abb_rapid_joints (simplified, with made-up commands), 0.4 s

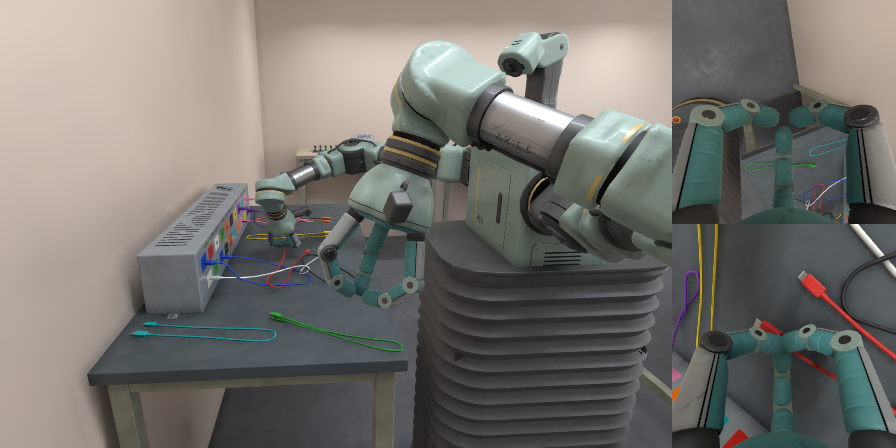R joints 93 37 -111 71 -144 120 98, 561 -424 29, -15 -52 -84, 23 81 -54, 0, tips 0 -7 132, 7 1 133, -7 2 132. L joints 132 73 -101 120 -129 125 21, 420 410 269, 36 13 -93, 87 32 38, 12, tips 0 14 132, 12 -7 132, -12 -7 133. Torso joints 277. Base. Camera 459 829 487, -4 -95 -30, -100 4 -2
T_ROB_R: MoveAbsJ [93.2,37.4,-111.0,70.6,-143.6,120.1,98.0], v10, fine, tool0;
T_ROB_R: g_MoveTo 0.0;
T_ROB_R: Set_thumb [0.0,-7.4,132.3];
T_ROB_R: Set_index [6.5,0.6,133.0];
T_ROB_R: Set_middle [-6.9,1.7,131.6];
T_ROB_L: MoveAbsJ [131.7,73.4,-100.7,119.7,-129.3,124.7,20.7], v10, fine, tool0;
T_ROB_L: g_MoveTo 12.4;
T_ROB_L: Set_thumb [0.0,14.4,132.5];
T_ROB_L: Set_index [12.2,-7.1,132.5];
T_ROB_L: Set_middle [-12.1,-7.3,132.6];
Set_torso [276.7];
Set_base [0.0,0.0,0.0];

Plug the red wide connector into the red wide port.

T_ROB_R: MoveAbsJ [94.4,37.4,-111.5,71.0,-143.5,121.0,97.4], v30, fine, tool0;
T_ROB_R: g_MoveTo 19.3;
T_ROB_R: Set_thumb [0.0,10.2,117.0];
T_ROB_R: Set_index [-20.5,-11.4,105.0];
T_ROB_R: Set_middle [17.0,-9.5,108.2];
T_ROB_L: g_MoveTo 12.7;
T_ROB_L: Set_thumb [0.0,14.4,132.6];
T_ROB_L: Set_index [12.2,-7.3,133.0];
T_ROB_L: Set_middle [-12.1,-7.5,133.1];
Set_base [0.1,0.0,0.0];
